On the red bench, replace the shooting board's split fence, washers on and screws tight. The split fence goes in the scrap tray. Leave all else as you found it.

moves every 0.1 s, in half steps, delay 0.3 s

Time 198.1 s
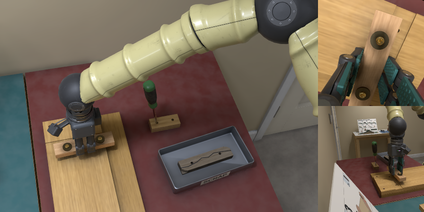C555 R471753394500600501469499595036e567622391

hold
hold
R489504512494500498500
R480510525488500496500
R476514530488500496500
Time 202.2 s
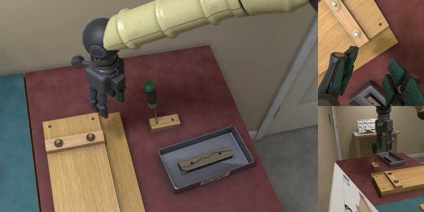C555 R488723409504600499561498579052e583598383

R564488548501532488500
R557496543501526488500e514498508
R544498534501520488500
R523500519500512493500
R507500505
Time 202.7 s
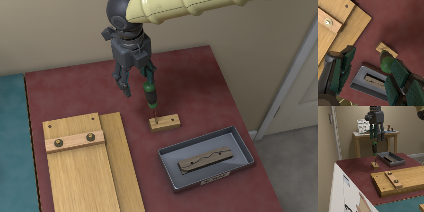C555 R504714418512599497581492559060e591591380

hold
hold
R498522496501498498500
R499546492502498497500
R503562492
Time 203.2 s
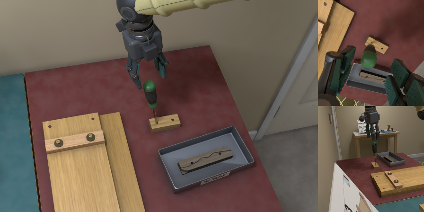C555 R512713425518598495587487547060e592591381

R510564497501500498500
R513554499
R510540497e493516513
R504522498e499510509
Re500504503
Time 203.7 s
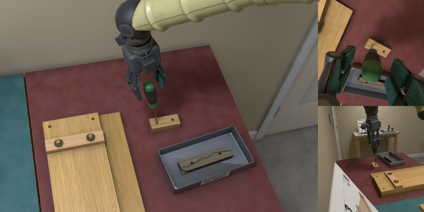C555 R513726423520598496586485548060e587595382

R498498499
R500498497500500500460
R500500500500500500460
R500500500500500500460
R500500500500500500460
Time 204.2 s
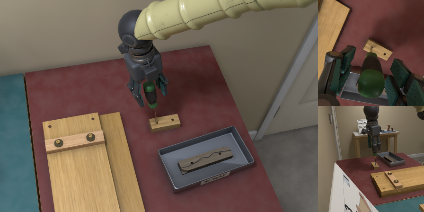C555 R514731423520598496586485548060e586597384

R501500498500500500490
R498500499500500500490
R498500499500500500490
hold
hold
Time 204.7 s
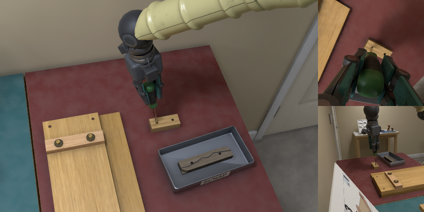C555 R514731423519598496586485548028e586597384

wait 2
R497484500
R496468499
R501444496500496507500
R510432490502492514500
R522422486505488521500e589448490
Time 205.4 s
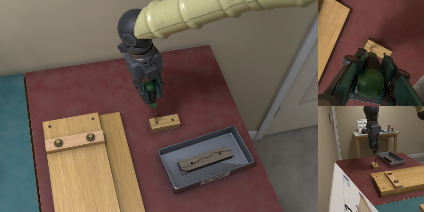C555 R514729423520598496586485548027e586597383

R521424481503484524500e601452493
R492446477500480517500e560474496
R454472472500478510500e507496497
R426492466500478503500e467510498
R414498463500478500500
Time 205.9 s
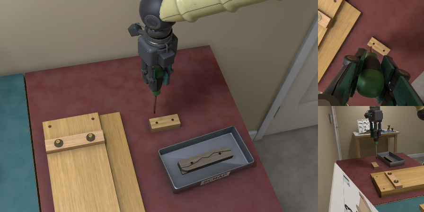C555 R517712420505600500583496556027e604585380

R414500463500478500500
R414500463499478502500
R411502463499478502500
R411504463500478503500e441530497
R423508467502478501500e448532500
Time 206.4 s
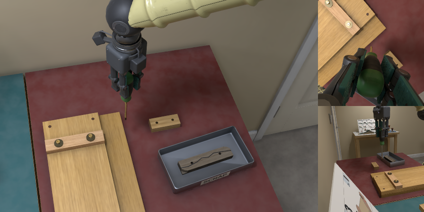C555 R496708410501600500568499574027e595588379

R441512473500472500500
R468508487499440502500
R491504496499408502500
R502500501499394502500
R501498498500392500500e526540553
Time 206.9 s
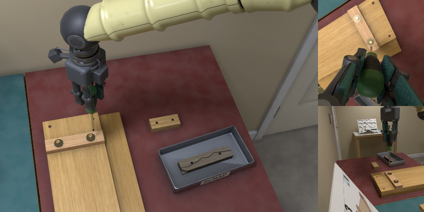C555 R476710402501600500551499586027e580596378

R498500499500394500500
R500500500500392500500
R502500501500392500500e521540542
R501500498500392500500
R500500500500392500500e518542537
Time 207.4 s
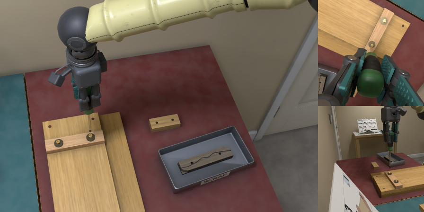C555 R475711402501600500457500590027e585606392

R498500499500392500500
R501500498500394500500
R501500498500400500500e511536525
R500500500500438500500
R500500500500478500500
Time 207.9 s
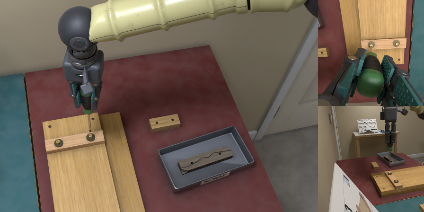C555 R475711402501600500400501498027e590617402

hold
R500498497
hold
hold
hold
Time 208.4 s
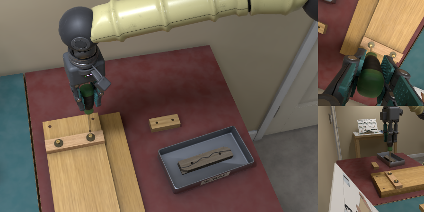C555 R475711402500600500408500460027e592622405

R499510502500510500500
R499524504499518502500
R499532504499512502500
R500532503500512500500
R501518498500544500500e492496494
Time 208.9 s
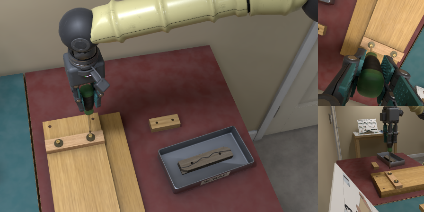C555 R475713402500600500406500465027e591622405

R500508497500582500500e490478483
R497508498500600500500e485470477
R498508499500604500500e484468474
R498508499500604500500e485466470
R500508500500604500500e482464467
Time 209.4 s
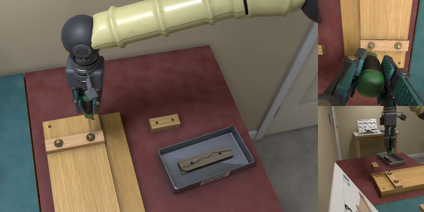C555 R475717402500600500401500511027e590621404

R499508502500602500500e480462463
R499508502500604500500e476462461
R498508499501604498500e474464457
R500508500501602498500e472464453
R500508500501604498500e470464449
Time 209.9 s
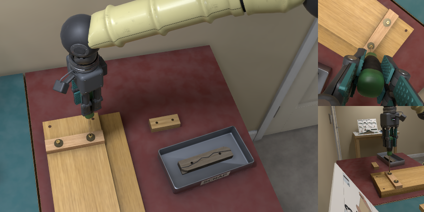C555 R475717402499600499455501589027e585611395

R500508500501606498500e468466448
R500508500501604498500
R500508500501602498500
R501508498501602498500
R501508498500604497500e460476439
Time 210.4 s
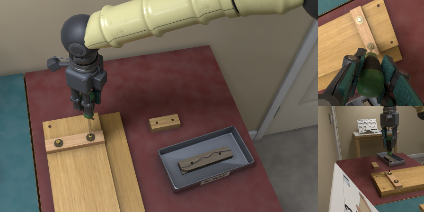C555 R475717403499600499550501587027e579601383

R500508497500604497500e459482441
R500508500500604497500e457484437
R500508500500602497500e455488436
R501508498501604498500e454490433
R501508498501604498500
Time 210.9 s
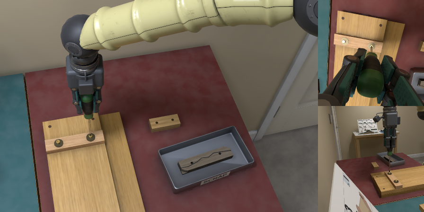C555 R475717403499600500600501506027e570594367

R501508498501602498500
R500508500500598497500
R500508500500594497500e467506457
R501508498501592498500e480506473
R501508498500590500500e488504486
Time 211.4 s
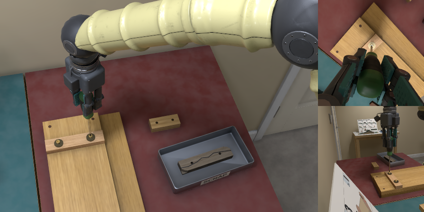C555 R475717403499600500568501427027e560591350

R501508498498574499500e493504495
R498508499498538499500e494504501
Re496504502
R501508498
R501508498
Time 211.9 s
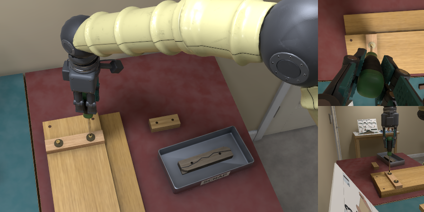C555 R475717403499600500489500401027e555591343

R501498498500492500500
R500478497498476499500
R500466500500452497500
R503476500500420500500e540492548
R500494500500398500500e547498568
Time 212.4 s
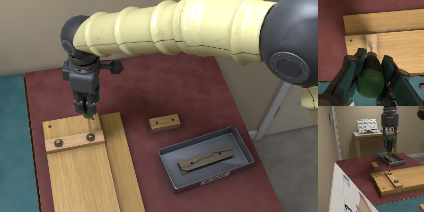C555 R475717403499600500493500400027e555591343

R499502502500392500500
R499500502500394500500
R500498497500394500500e543514570
R501498498500392500500
R502500501500392500500
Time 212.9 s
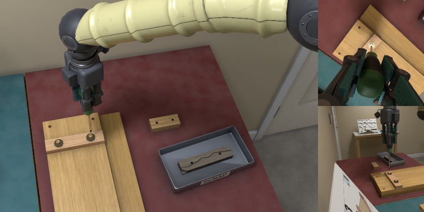C555 R475713403500600500570500429027e565589356

R500502500500392500500e537528566
R500500497500392500500
R501498498500392500500e533534560
R500498500500392500500
R500500500500392500500e528540554
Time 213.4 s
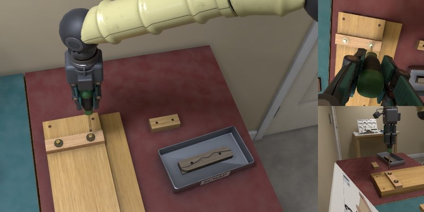C555 R475713403500600500597500525027e576595374

R498500499500392500500
R501500498500392500500e523540546
R501500498500390500500
R500500500502392501500e519542543
R500500500502392501500
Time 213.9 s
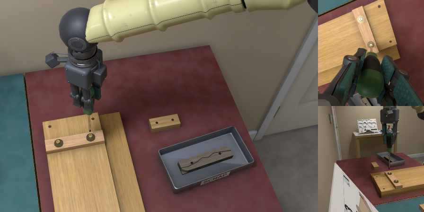C555 R475712403500600500527500596027e584605389

R501502498500390500500e516542536
R500500497500392500500
R500500500500394500500e511540530
R498500499502394501500
R500500500502414501500e508530520
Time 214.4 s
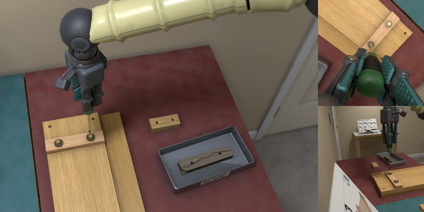C555 R475713403500600500430500571027e589616400

R501500498500454500500
R500498497500486500500
hold
hold
R500500500
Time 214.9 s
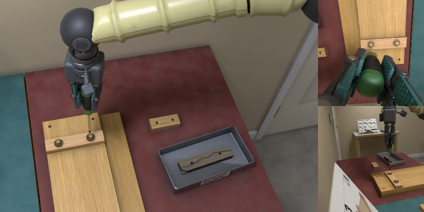C555 R475713403500600500400500509027e592624406

hold
R500502500
hold
hold
hold
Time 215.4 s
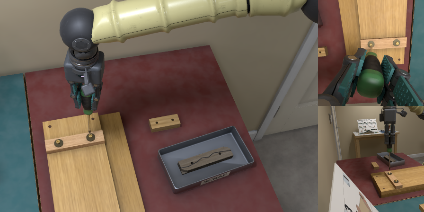C555 R475713403500600500400500508027e592624406

R502508501500496500500
R502520501501494498500
R502524501
R500520500500506500500
R500512497500544500500e496494495
R500508497500584500500e492478484
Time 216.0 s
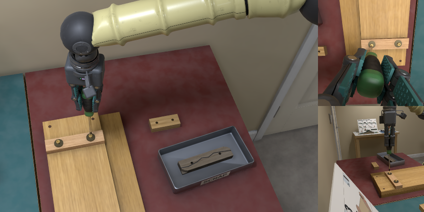C555 R475716403500600500400500505027e591625407

R500508497500604500500e489468477
R498508499500608500500e487464473
R498508499500608500500e485462470
R498508499500610500500e482462467
R498508499502610501500e480460463
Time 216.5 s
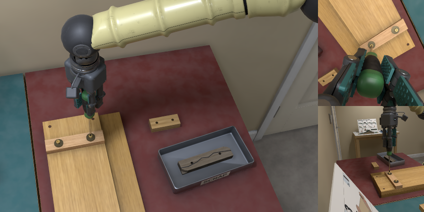C555 R475717403500600500423500564027e590621404

R498508499503610500500e477460459
R500508500501610498500
R499508502501612498500
R500508500501610498500e468460448
R500508500502608497500e467464447
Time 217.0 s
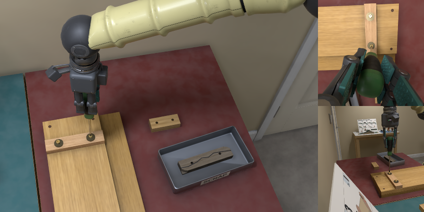C555 R475717402500600499516501599027e585611395

R500508500501608498500e463464442
R500508500501610498500e460466439
R500508500502612497500e458468435
R500508500502610497500e456472431
R500508500502610497500e454476430
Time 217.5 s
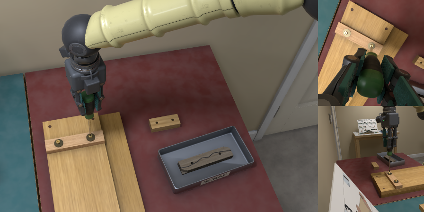C555 R475717403499600499593502535027e579600382

R500506500501604498500
R502488501501552498500
R501468498501492498500
R503470500501442498500
R503488500501408498500e535516554
